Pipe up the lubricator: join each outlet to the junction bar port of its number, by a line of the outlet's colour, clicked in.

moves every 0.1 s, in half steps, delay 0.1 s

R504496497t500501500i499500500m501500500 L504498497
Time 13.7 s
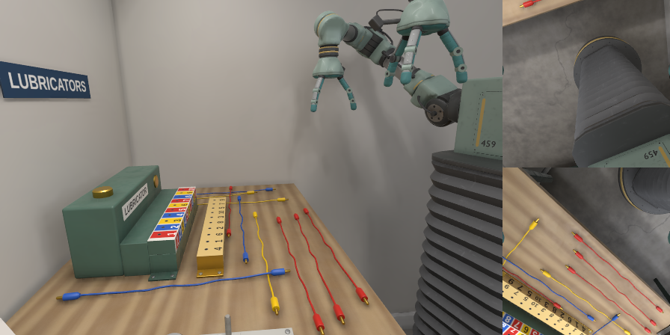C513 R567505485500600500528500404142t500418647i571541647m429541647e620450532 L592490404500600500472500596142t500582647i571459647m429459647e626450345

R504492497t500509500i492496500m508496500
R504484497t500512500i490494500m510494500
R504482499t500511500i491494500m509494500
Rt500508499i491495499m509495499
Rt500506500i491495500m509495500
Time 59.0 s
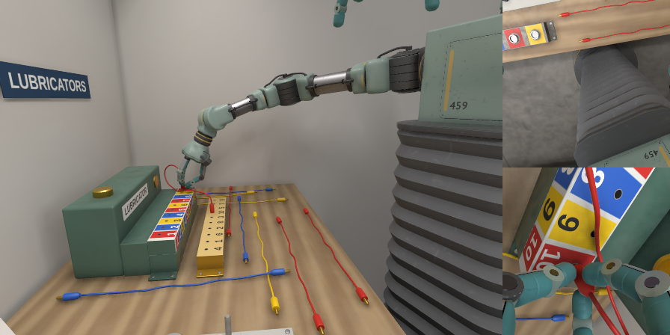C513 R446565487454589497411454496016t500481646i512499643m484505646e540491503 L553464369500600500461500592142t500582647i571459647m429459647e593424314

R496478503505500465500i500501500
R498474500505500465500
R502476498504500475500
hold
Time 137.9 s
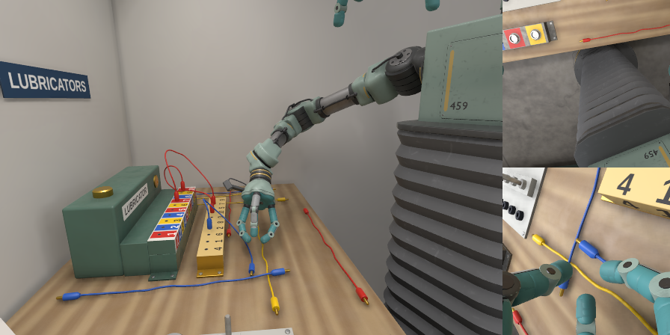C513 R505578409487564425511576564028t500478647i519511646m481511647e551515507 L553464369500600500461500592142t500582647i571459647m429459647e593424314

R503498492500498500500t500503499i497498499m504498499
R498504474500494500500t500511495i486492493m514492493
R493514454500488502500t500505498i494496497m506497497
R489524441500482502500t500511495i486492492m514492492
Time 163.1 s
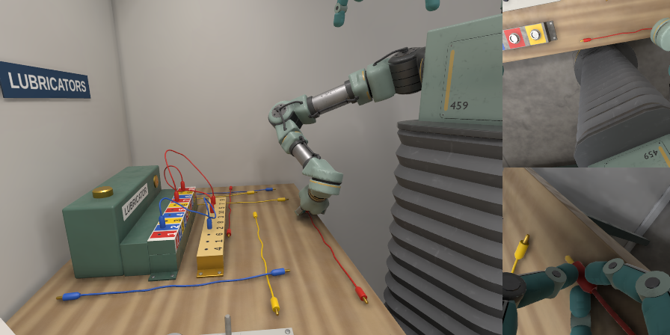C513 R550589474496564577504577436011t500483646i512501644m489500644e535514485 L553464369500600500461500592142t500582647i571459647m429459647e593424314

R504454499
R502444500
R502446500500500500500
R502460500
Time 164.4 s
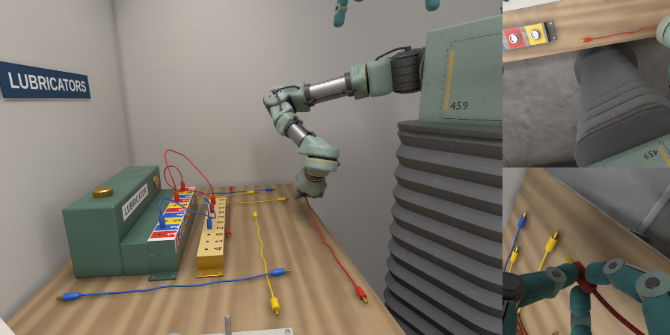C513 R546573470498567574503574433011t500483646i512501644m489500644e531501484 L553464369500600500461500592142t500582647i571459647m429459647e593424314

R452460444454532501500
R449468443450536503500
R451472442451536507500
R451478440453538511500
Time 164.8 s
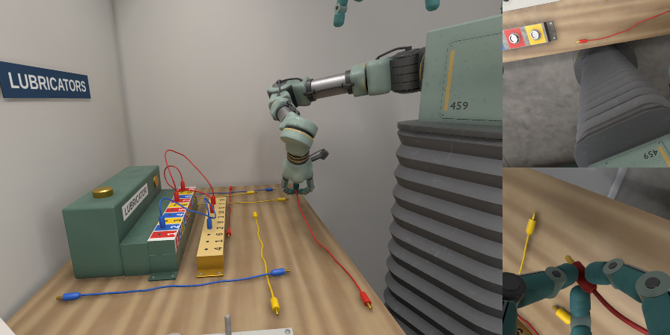C513 R537568460509584553488554417011t500483646i512501644m489500644e535496494 L553464369500600500461500592142t500582647i571459647m429459647e593424314

R451482440455540513500
R449486439458542514500
R449488439462544516500
R448490437464548517500
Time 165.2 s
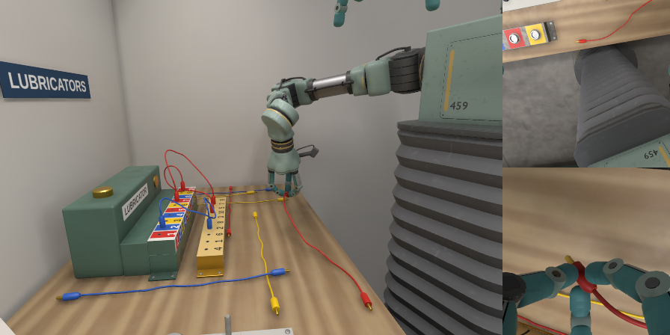C513 R527565448511596524461527412011t500483646i512501644m489500644e539495500 L553464369500600500461500592142t500582647i571459647m429459647e593424314

R450492434468550519500
R448492433471550520500
R448492433473550522500e494516487
R446494433475550524500e494522485
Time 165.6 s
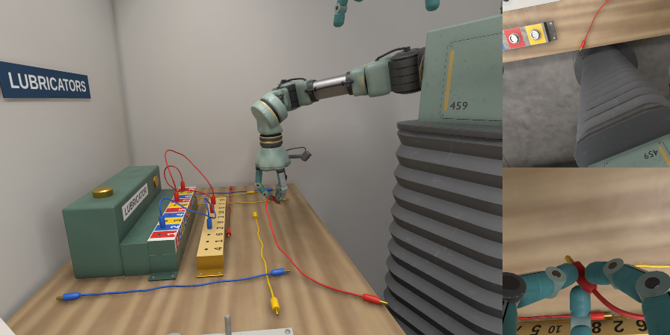C513 R517564437503600505435506425011t500483646i512501644m489500644e538496499 L553464369500600500461500592142t500582647i571459647m429459647e593424314

R444494435475552526500e491522479
R442494438478550527500
R441494440478550531500
R439496444479546535500
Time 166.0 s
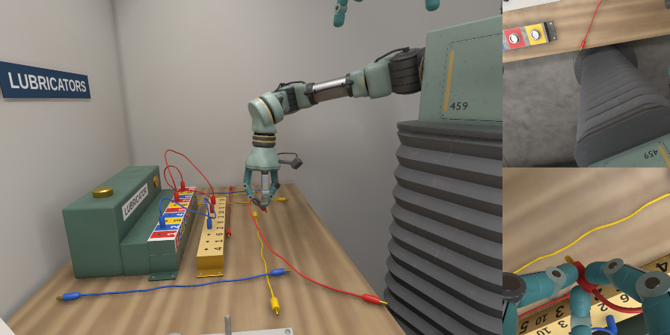C513 R508564427490599495417489445011t500483646i512500644m489500644e537499497 L553464369500600500461500592142t500582647i571459647m429459647e593424314

R440496448481544539500
R437496455482542541500
R435496457484540543500
R434500465486536544500
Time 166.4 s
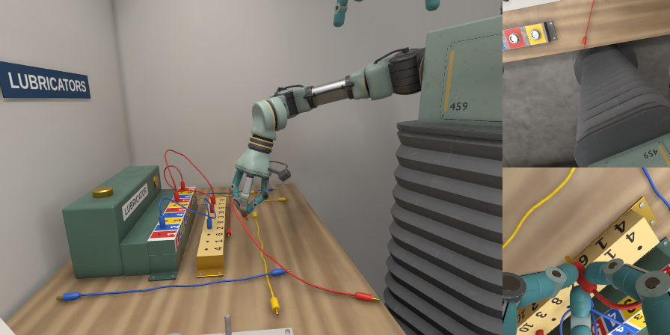C513 R494564418463592490412462473011t500483646i512500644m489500644e535504491 L553464369500600500461500592142t500582647i571459647m429459647e593424314

R435502471490532544500
R440504478492528540500
R447506481495524535500
R453512485496518529500
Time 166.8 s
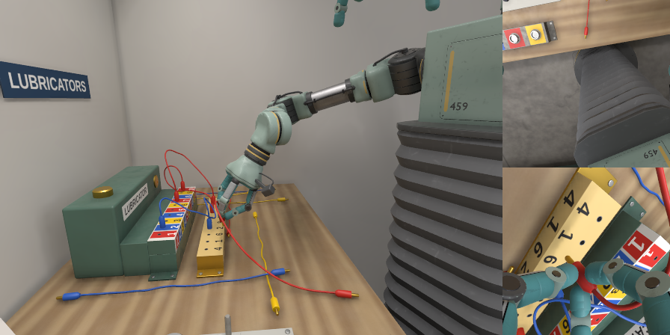C513 R482565414441581495420441490011t500483646i512500644m489500644e534510485 L553464369500600500461500592142t500582647i571459647m429459647e593424315

R462516487497512523500
R475520492500508514500
R487520496
hold
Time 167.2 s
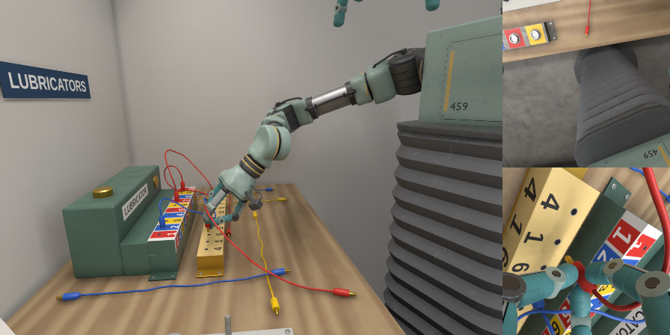C513 R476567413433574498426433495011t500483646i512500644m489500644e533514482 L553464369500600500461500592142t500582647i571459647m429459647e593424315

R500506500
hold
hold
hold
R508506497496498501500
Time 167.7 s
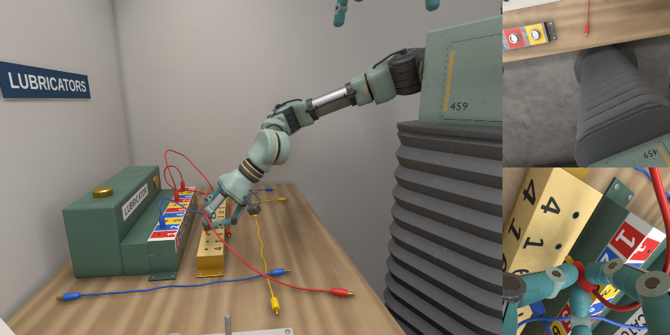C513 R476569413433574499426433495011t500483646i512500644m489500644e533515481 L553464369500600500461500592142t500582647i571459647m429459647e593424315

R512514496
R510520499496500499500
R504516501
R498512502498500500500
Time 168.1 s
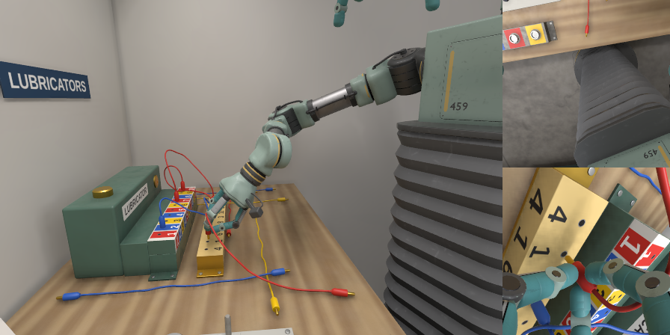C513 R477572413433574497426433496011t500483646i512500644m489500644e534516481 L553464369500600500461500592142t500582647i571459647m429459647e593424315

R496506503
R498504500
R502504500
hold
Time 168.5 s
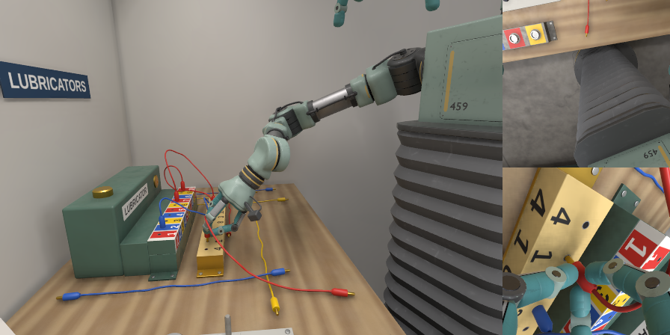C513 R476574413433574496426433496011t500483646i512500644m489500644e535517482 L553464369500600500461500592142t500582647i571459647m429459647e593424315

hold
hold
R504500499
R504504499
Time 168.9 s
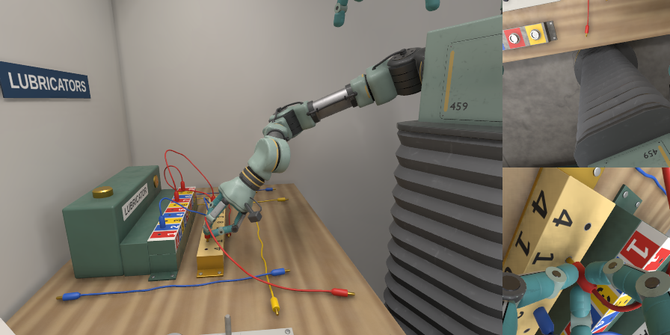C513 R476574413433574496426433496011t500483646i512500644m489500644e535517482 L553464369500600500461500592142t500582647i571459647m429459647e593424315

R504508499
R504510499
R504510499
R504508499
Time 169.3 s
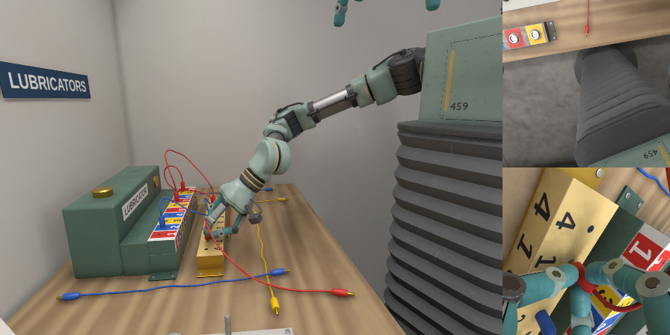C513 R476576413433574496426432496011t500484646i512501644m489501644e535518481 L553464369500600500461500592142t500582647i571459647m429459647e593424315

hold
hold
hold
R502500500501500494500t500499501i490498496m509498496
R502496498502500486500t500499500i499500500m501500500
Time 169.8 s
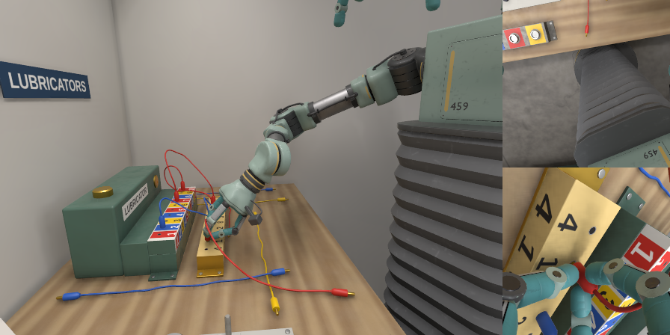C513 R476576413433574496426433496011t500484646i513501644m488501644e535518481 L553464369500600500461500592142t500582647i571459647m429459647e593424315

R500494498502500473500t500498500i501501500m499501500
R498492498503500463500i502501500m499501500
R496490499505500453500e473456469
R496488499506500445500
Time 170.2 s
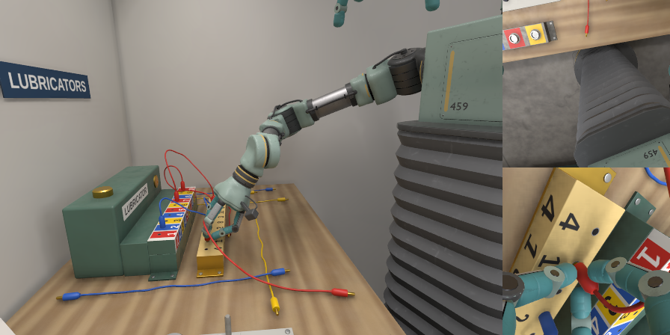C513 R476576413445583497417445496015t500482646i515502645m487502644e534516480 L553464369500600500461500592142t500582647i571459647m429459647e593424315

R494484499505500439500
R492482499505500437500i499500499
R490478497505500437500
R492478497504500441500t500501500
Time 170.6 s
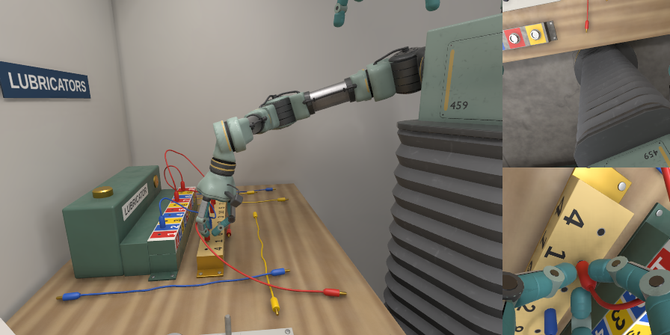C513 R475575413477597499403477495015t500482646i515502644m487502644e529508473 L553464369500600500461500592142t500582647i571459647m429459647e593424314

R495482497502500459500
R502490498501500478500t500499500i501504501m498503501
R504494499t500498501i502507502m497505502
Ri503509503m497506502
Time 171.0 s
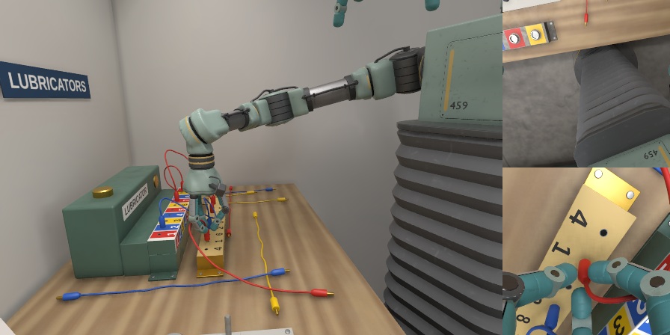C513 R475573413500600500400500495017t500481646i515505645m486505645e525505462 L553464369500600500461500592142t500582647i571459647m429459647e593424314

Ri503508502
Ri503506502m498503501
Ri502504501
Rt500501500m500501501
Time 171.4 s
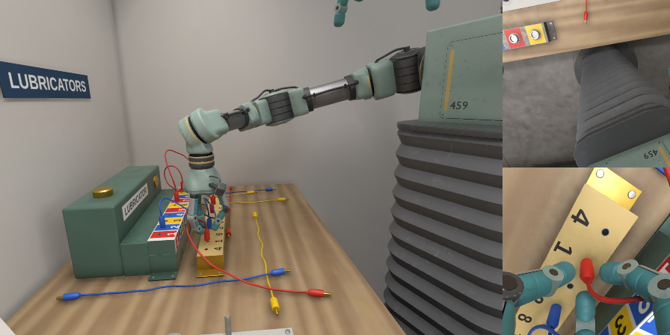C513 R475572413500600500400500495024t500480647i518512647m483509646e525504462 L553464369500600500461500592142t500582647i571459647m429459647e593424314

Rt500505500i496496500m504498500
Rm505498500
Rt500505500i495495500m505497500
Rt500505500i495496499m505498500
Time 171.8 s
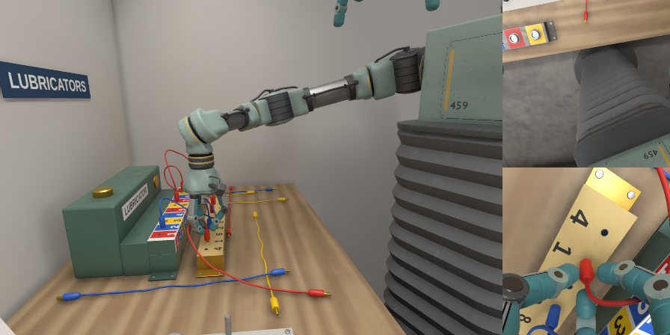C513 R474572413500600500400500495016t500485647i515510647m487508647e525505462 L553464369500600500461500592142t500582647i571459647m429459647e593424314

Rt500505500i495496499m505497500
Rt500505500i495497500m505497500
Rt500505500i495497500m505497500
Rt500500499i495497500m501500500
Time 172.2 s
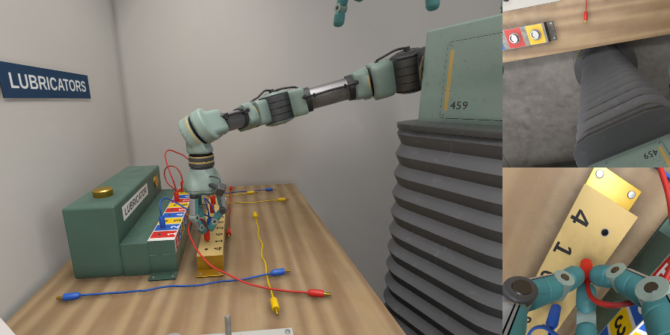C513 R475572413500600500400500495005t500490647i510506647m491505648e525504462 L553464369500600500461500592142t500582647i571459647m429459647e593424314

R502498498t500508496i491495495m510494494
hold
hold
R504498499
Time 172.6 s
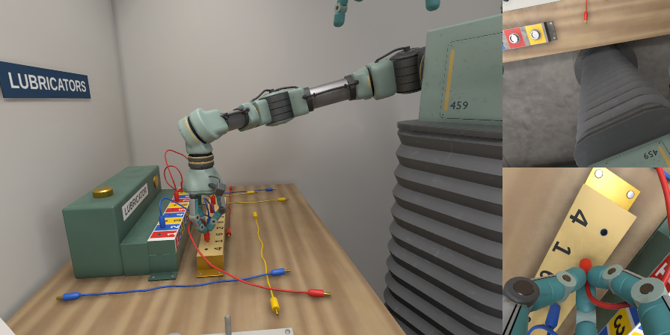C513 R474572413500600500400500495003t500491646i509505647m492505647e525504462 L553464369500600500461500592142t500582647i571459647m429459647e593424314

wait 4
R504500499
R506502499
R506506499
R506512499
R504520499
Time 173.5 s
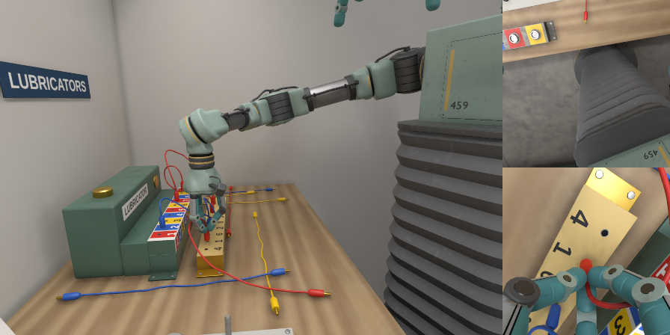C513 R475573413500600500400500495003t500492646i509505647m492505647e525505462 L553464369500600500461500592142t500582647i571459647m429459647e593424314

R504526499
R504530499
R504530499
R504532499
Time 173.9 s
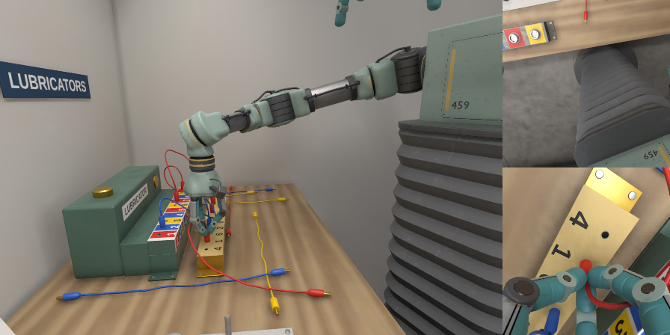C513 R475574413499600499400499495003t500492646i509505646m492505647e525506462 L554464369500600500461500592142t500582647i571459647m429459647e593424314

hold
R504522501
R504510501
R504502501
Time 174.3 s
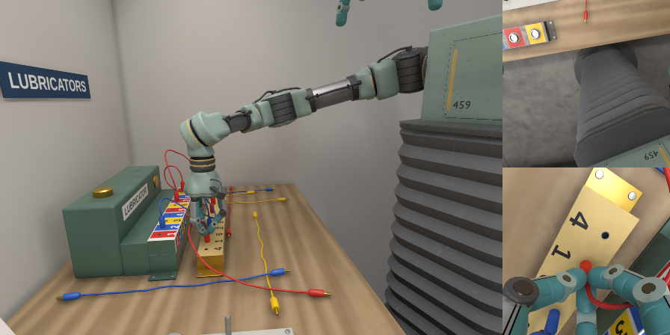C513 R475574413499600499400499495003t500492646i509505646m492505647e525506461 L554464369500600500461500592142t500582647i571459647m429459647e592424315

R504494501
R504492501
hold
hold
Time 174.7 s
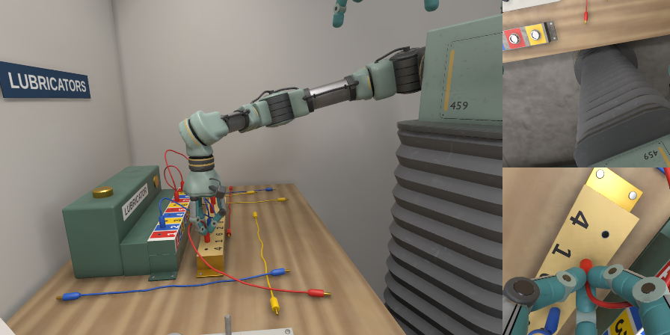C513 R475574413500600500400500495003t500491647i509505647m492504647e525505462 L552464369500600500461500592142t500582647i571459647m429459647e593424315

hold
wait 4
R504494499
hold
hold
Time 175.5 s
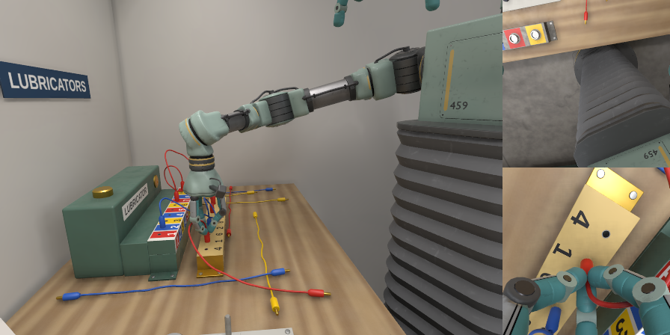C513 R475574413500600500400500495003t500492647i509505647m492505647e525505462 L553464369500600500461500592142t500582647i571459647m429459647e593424314

R504494499m509495495
Rt500501498i497498497m504498497
Rt500492500i505503499m495503499
Rt500487500i510506500m489506499
Rt500488501i510506501m488507500
Ri509506501m492504501
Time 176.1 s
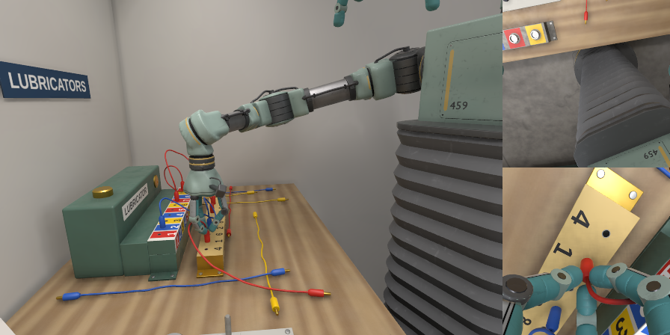C513 R475573413500600500400500495018t500482646i515508646m486508646e525505463 L553464369500600500461500592142t500582647i571459647m429459647e593424314

Ri504503500
Ri501501500
hold
R504494499
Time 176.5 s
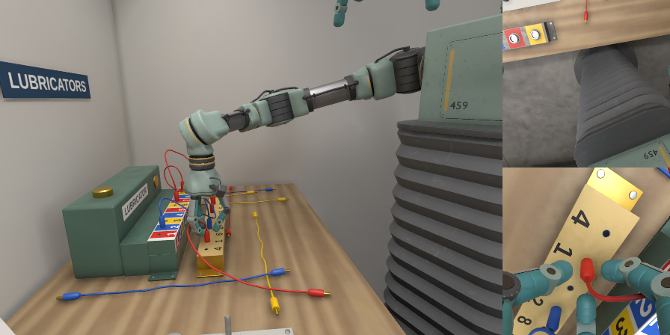C513 R475573413500600500400500495029t500478647i520511646m481511647e525505463 L553464369500600500461500592142t500582647i571459647m429459647e593424314

R506488499
R510470501
R520450501i499500500
R549434503
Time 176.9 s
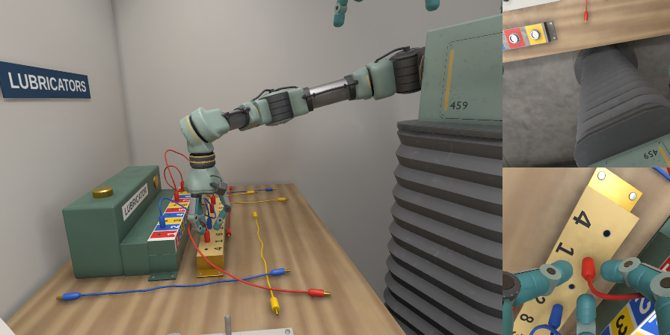C513 R476570413500600500400500495028t500478647i519511646m481511647e525503464 L553464369500600500461500592142t500582647i571459647m429459647e593424314

R581426504
R617428509
R635428511
R637424511
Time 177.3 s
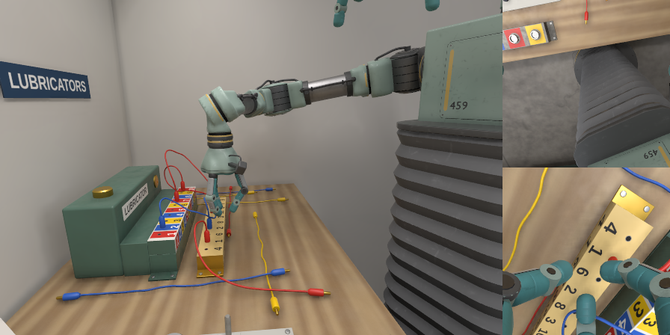C513 R492558414499600500400499495028t500478647i519511646m481511647e527496476 L553464369500600500461500592142t500582647i571459647m429459647e593424314

R622418509
R594420507
R567430504
R539454502
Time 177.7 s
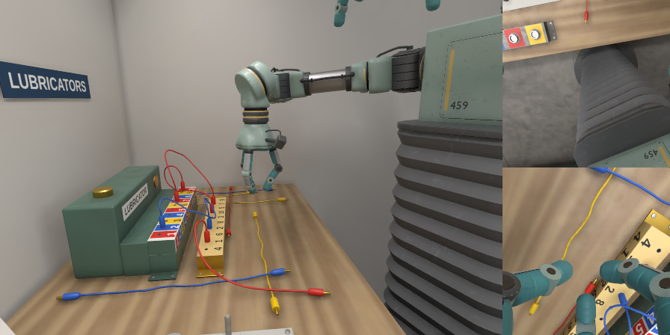C513 R508547415499600500400499495028t500478647i519511646m481511647e528489482 L553464369500600500461500592142t500582647i571459647m429459647e593424314

hold
hold
hold
hold
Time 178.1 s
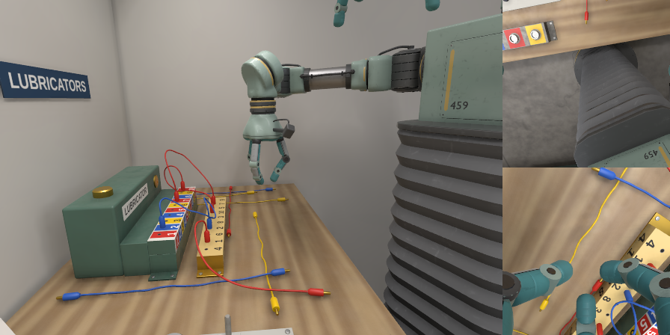C513 R511543415500600500400500495028t500478647i519511646m481511647e528485483 L553464369500600500461500592142t500582647i571459647m429459647e593424314

hold
hold
R504498497
hold
hold
R502498498
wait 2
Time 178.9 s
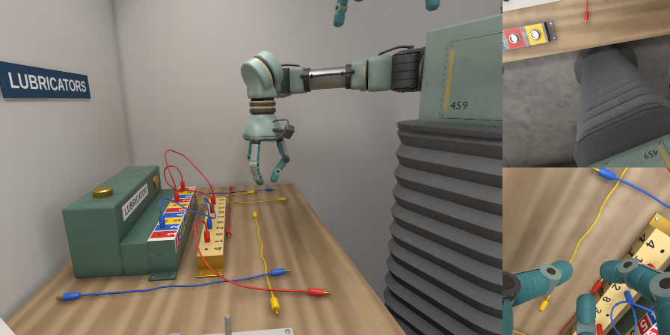C513 R511543415500600500400500495028t500478647i519511646m481511647e528485483 L553464369500600500461500592142t500582647i571459647m429459647e593424314

hold
B504498500
B514495499
B526490498
B535486498
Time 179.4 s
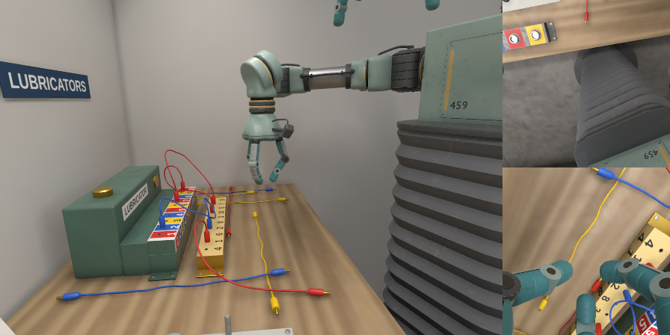C513 R509542415499600500400499495028t500478647i519511646m481511647e523485483 L552463369500600500461500592142t500582647i571459647m429459647e587424314

B537485498
R494502501 B532487499
B521492499
hold
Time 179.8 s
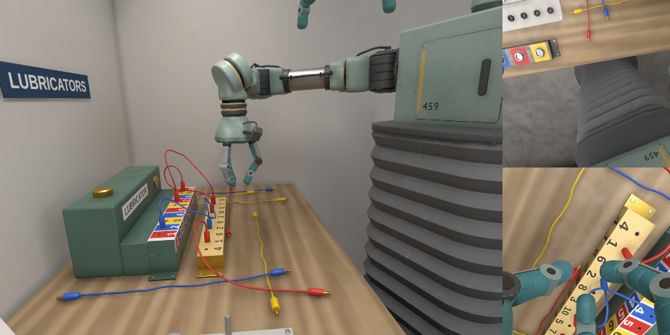C513 R491545415501600500400501495028t500478647i519511646m481511647e510485483 L531465369501600500461500592142t500582647i571459647m429459647e573424314

hold
hold
hold
hold
